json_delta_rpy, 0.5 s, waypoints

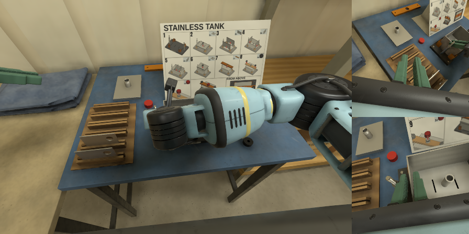R 517 0 92, 77 3 -64, 4 -100 0, 13. L 520 310 243, 57 -57 -59, -71 -70 0, 13. Base. Head -5 50. Camera 180 -7 465, 64 -6 -77, -9 -100 0

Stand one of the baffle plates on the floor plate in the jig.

{"right": {"position": {"x": -17.2, "y": 16.2, "z": 87.4}, "rotation": {"roll": -0.9, "pitch": 0.5, "yaw": 7.5}, "grip": 0.22}, "left": {"position": {"x": -0.4, "y": 0.1, "z": 0.1}}, "base": {"forward": 0.0, "left": -0.1, "turn_left": 0.0}}
